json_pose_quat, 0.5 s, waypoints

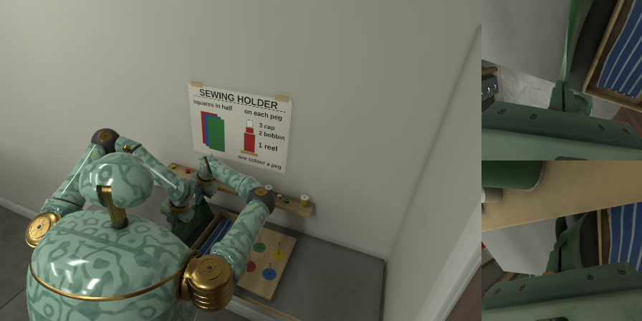R 568 35 920, 4 31 -95, -10 -94 -31, 2. L 389 42 923, 3 24 -97, -10 -97 -24, 2. Base. Camera -316 -457 1749, 80 28 -53, 33 -94 1
{"right": {"position": [0.568, 0.035, 0.920], "rotation": [0.157, -0.986, 0.055, -0.011], "gripper": 0.002}, "left": {"position": [0.389, 0.042, 0.923], "rotation": [0.121, -0.991, 0.052, -0.007], "gripper": 0.002}, "base": [0.000, 0.000, 0.000]}

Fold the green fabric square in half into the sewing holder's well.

{"right": {"position": [0.566, 0.016, 0.899], "rotation": [0.170, -0.984, 0.054, -0.012], "gripper": 0.001}, "left": {"position": [0.386, 0.023, 0.902], "rotation": [0.127, -0.991, 0.052, -0.008], "gripper": 0.001}}
